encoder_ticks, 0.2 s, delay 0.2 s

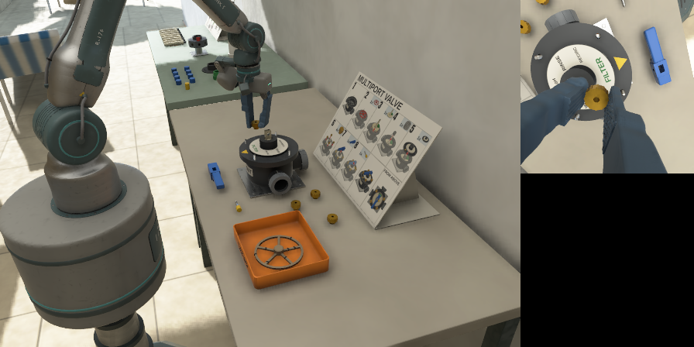R joints -29 25 113 0 42 -26, 461 235 188, 0 0 -100, -82 57 0, 24. Torso joints 259. Base. Camera 311 -936 749, 12 84 -53, 98 -17 -5
1721,2329,3333,2043,2528,1753,24,259,0,0,2048

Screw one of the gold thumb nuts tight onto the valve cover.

1659,2367,3367,2046,2455,1765,0,259,0,0,2048
